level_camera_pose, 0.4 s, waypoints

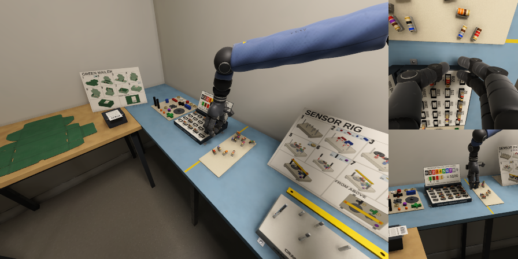R 106 455 557, -6 100 -4, -77 -7 -64, 15, tips 0 -19 176, 15 18 178, -15 18 178. Camera 540, 0 62 78, 100 0 0
R527614389494600496423493436015t500500500i500500500m500500500

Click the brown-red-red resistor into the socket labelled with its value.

R525618367516599504407516467016
